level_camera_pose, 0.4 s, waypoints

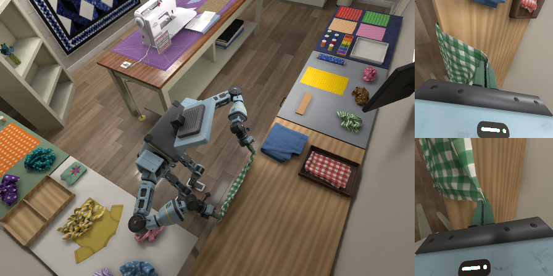R -43 1405 390, 68 70 -22, 67 -71 -20, 2. L 206 1406 834, 51 71 -49, 52 -70 -49, 2. Base. Camera 1576, -6 82 56, 100 8 0
R489851348568570478567429480002 L552851459551571451552430451002 B500500500

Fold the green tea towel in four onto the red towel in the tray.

R498852342568570478567429480004 L560853454551571451551429451000
